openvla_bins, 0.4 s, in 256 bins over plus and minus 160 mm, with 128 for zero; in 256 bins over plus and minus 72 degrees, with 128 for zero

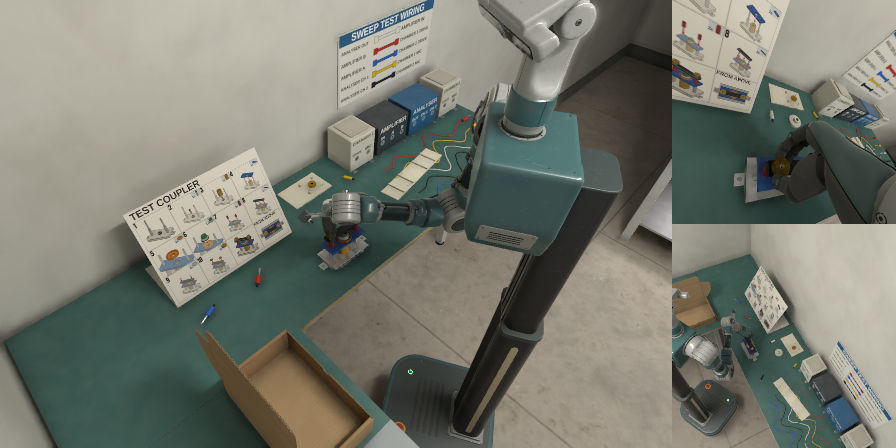R -17 26 1332, -2 69 72, -22 -71 67, 19, tips 13 29 124, 24 62 125, 5 64 125, -10 43 56, -22 42 51. Base. Camera 1113, 0 -69 -72

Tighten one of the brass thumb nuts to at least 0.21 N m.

128 128 128 128 128 128 43 118 101 138 130 141 133 128 145 136 128 128 128 128 128 128 128 128 128
